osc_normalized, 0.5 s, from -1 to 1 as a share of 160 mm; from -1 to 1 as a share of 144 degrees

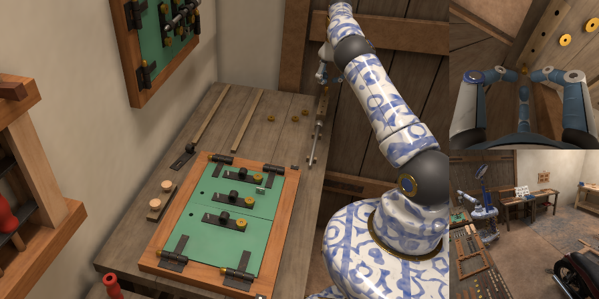R 296 -580 892, -1 1 -100, 100 0 -1, 24, tips 0 -20 133, 18 10 132, -17 10 132. Base. Camera 273 645 1557, 24 -73 -64, -95 -30 -1

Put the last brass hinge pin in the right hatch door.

[-0.009, -0.010, -0.063, -0.001, -0.001, -0.002, 0.66, 0.000, 0.000, 0.000, 0.000, 0.000, 0.000, 0.000, 0.000, 0.000, 0.000, 0.000, 0.000]
